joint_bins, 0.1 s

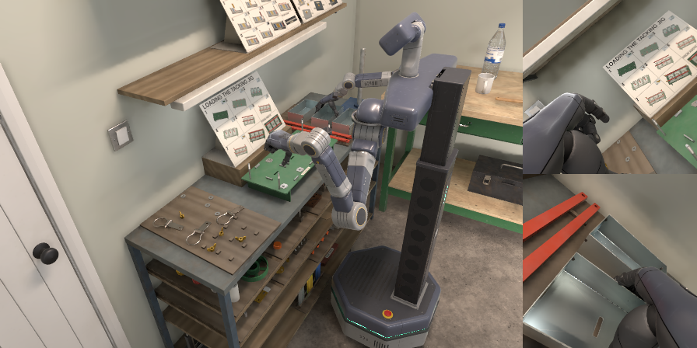R joints 75 77 -97 89 64 -48 22, 533 -382 44, 0 0 -100, 100 0 0, 96, tips 15 -19 120, 21 110 122, 4 99 125, -12 99 121, -28 102 104. L joints 98 55 -23 111 96 -98 -19, 329 429 311, 46 -12 -88, -85 23 -48, 51, tips 15 -2 124, 14 -92 125, 6 -44 74, -10 -40 66, -21 -39 59. Torso joints 577. Base. Camera -330 1395 1038, 50 -66 -57, -83 -56 -7

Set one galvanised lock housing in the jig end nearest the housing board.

128 128 128 128 128 128 128 244 128 133 129 128 123 129 128 130 128 129 127 128 128 127 128 128 128 128 128 128 128 128 136 128 128 128 128 128 128 128 128 128 128 128 128 128 128 128 128 128 128 128
